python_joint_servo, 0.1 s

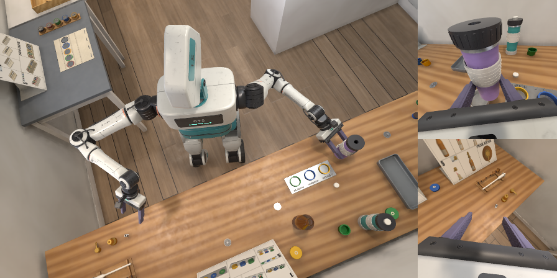R joints 96 68 -92 121 -120 88 83, 505 -366 221, 48 -28 -83, -50 -86 0, 90. L joints -47 21 60 118 -138 39 10, 259 690 115, 66 55 -50, 64 -77 0, 63. Torso joints 368. Base. Camera 584 133 1389, -34 -9 -94, 6 99 -12
right.servo_j([1.677, 1.187, -1.610, 2.113, -2.095, 1.531, 1.457])
right.gripper.move(0.090)
left.servo_j([-0.824, 0.365, 1.046, 2.052, -2.412, 0.688, 0.167])
left.gripper.move(0.063)
torso.move(0.368)
base.move(0.000, 0.000, 0.000)

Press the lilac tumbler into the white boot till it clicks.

right.servo_j([1.676, 1.188, -1.610, 2.113, -2.096, 1.530, 1.456])
left.servo_j([-0.793, 0.348, 1.069, 1.985, -2.442, 0.679, 0.172])
left.gripper.move(0.053)
